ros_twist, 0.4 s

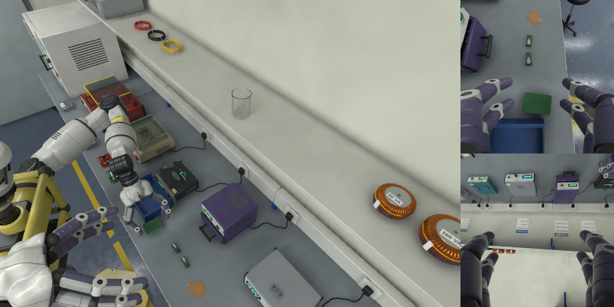R 539 -362 683, 84 23 -50, -31 95 -8, 202, tips 29 -117 235, 29 116 235, -29 116 235, -29 -116 235. L 525 54 112, 20 -46 -87, -92 -38 -1, 120, tips 29 73 235, 29 -73 235, -29 -73 235, -29 72 234. Camera 733 -704 1350, 18 66 -73, 97 -26 0

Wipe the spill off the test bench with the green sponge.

right_twist: {linear: {x: 0.000, y: 0.000, z: 0.000}, angular: {x: 0.00, y: 0.00, z: 0.00}}
right_gripper: {position: 0.202}
right_thumb: {thumb_x: 0.000, thumb_y: 0.000, thumb_z: 0.000}
right_index: {index_x: 0.000, index_y: 0.000, index_z: 0.000}
right_middle: {middle_x: 0.000, middle_y: 0.000, middle_z: 0.000}
right_ring: {ring_x: 0.000, ring_y: 0.000, ring_z: 0.000}
left_twist: {linear: {x: -0.029, y: 0.026, z: -0.008}, angular: {x: 0.03, y: 0.01, z: -0.23}}
left_gripper: {position: 0.120}
left_thumb: {thumb_x: 0.000, thumb_y: 0.000, thumb_z: 0.000}
left_index: {index_x: 0.000, index_y: 0.000, index_z: 0.000}
left_middle: {middle_x: 0.000, middle_y: 0.000, middle_z: 0.000}
left_ring: {ring_x: 0.000, ring_y: 0.000, ring_z: 0.000}
